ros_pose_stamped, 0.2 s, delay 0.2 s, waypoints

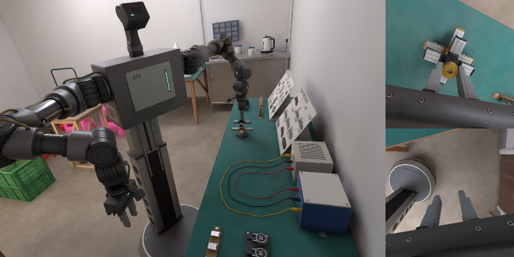R 414 -332 217, 0 0 -100, 56 -83 0, 33. L 132 586 138, 0 0 -100, -68 73 0, 27. Base. Camera 979 -441 780, -72 52 -46, 64 76 -13
right_pose: {position: {x: 0.4139, y: -0.3324, z: 0.2170}, orientation: {x: -0.955, y: -0.295, z: -0.001, w: 0.001}}
right_gripper: {position: 0.0330}
left_pose: {position: {x: 0.1322, y: 0.5855, z: 0.1378}, orientation: {x: -0.367, y: 0.930, z: 0.000, w: 0.000}}
left_gripper: {position: 0.0271}
base: {forward: 0.0000, left: 0.0000, turn_left: 0.000}

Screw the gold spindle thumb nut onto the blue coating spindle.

right_pose: {position: {x: 0.4138, y: -0.3325, z: 0.2169}, orientation: {x: -0.955, y: -0.295, z: -0.002, w: 0.003}}
left_pose: {position: {x: 0.1325, y: 0.5858, z: 0.1363}, orientation: {x: -0.313, y: 0.950, z: 0.000, w: 0.000}}
left_gripper: {position: 0.0000}
